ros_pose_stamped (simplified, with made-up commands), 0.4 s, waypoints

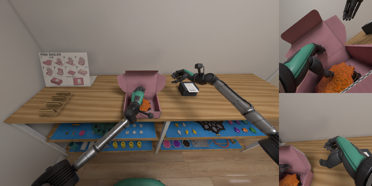R 675 -239 186, 26 73 -63, 97 -19 18, 46, tips 15 16 124, 21 78 125, 4 78 125, -13 78 121, -28 81 109. L 605 -20 80, 72 -17 -67, -65 17 -74, 86, tips 16 2 124, 21 -99 126, 4 -98 126, -12 -100 122, -28 -99 105. Base. Head 0 37. Camera 121 0 547, 75 0 -67, 0 -100 0
right_pose: {position: {x: 0.6755, y: -0.2385, z: 0.1855}, orientation: {x: -0.674, y: -0.603, z: -0.375, w: 0.205}}
right_gripper: {position: 0.0463}
right_thumb: {thumb_x: 0.0152, thumb_y: 0.0164, thumb_z: 0.1243}
right_index: {index_x: 0.0211, index_y: 0.0775, index_z: 0.1253}
right_middle: {middle_x: 0.0039, middle_y: 0.0778, middle_z: 0.1251}
right_ring: {ring_x: -0.0128, ring_y: 0.0782, ring_z: 0.1215}
right_little: {little_x: -0.0275, little_y: 0.0806, little_z: 0.1094}
left_pose: {position: {x: 0.6046, y: -0.0200, z: 0.0802}, orientation: {x: -0.562, y: 0.721, z: -0.317, w: 0.253}}
left_gripper: {position: 0.0857}
left_thumb: {thumb_x: 0.0164, thumb_y: 0.0022, thumb_z: 0.1240}
left_index: {index_x: 0.0209, index_y: -0.0987, index_z: 0.1257}
left_middle: {middle_x: 0.0043, middle_y: -0.0982, middle_z: 0.1256}
left_ring: {ring_x: -0.0120, ring_y: -0.0998, ring_z: 0.1220}
left_little: {little_x: -0.0279, little_y: -0.0989, little_z: 0.1053}
base: {forward: 0.0000, left: 0.0000, turn_left: 0.000}
head: {pan: 0.001, tilt: 0.649}

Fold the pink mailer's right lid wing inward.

right_pose: {position: {x: 0.7065, y: -0.1929, z: 0.1424}, orientation: {x: -0.697, y: -0.576, z: -0.358, w: 0.231}}
right_gripper: {position: 0.0461}
right_thumb: {thumb_x: 0.0153, thumb_y: 0.0161, thumb_z: 0.1243}
right_index: {index_x: 0.0211, index_y: 0.0769, index_z: 0.1253}
right_middle: {middle_x: 0.0039, middle_y: 0.0780, middle_z: 0.1251}
right_ring: {ring_x: -0.0128, ring_y: 0.0780, ring_z: 0.1215}
right_little: {little_x: -0.0276, little_y: 0.0807, little_z: 0.1094}
left_pose: {position: {x: 0.6056, y: -0.0188, z: 0.0728}, orientation: {x: -0.563, y: 0.721, z: -0.315, w: 0.253}}
left_gripper: {position: 0.0960}
left_thumb: {thumb_x: 0.0163, thumb_y: 0.0162, thumb_z: 0.1200}
left_index: {index_x: 0.0208, index_y: -0.0980, index_z: 0.1256}
left_middle: {middle_x: 0.0043, middle_y: -0.0983, middle_z: 0.1256}
left_ring: {ring_x: -0.0122, ring_y: -0.0988, ring_z: 0.1211}
left_little: {little_x: -0.0279, little_y: -0.0993, little_z: 0.1048}
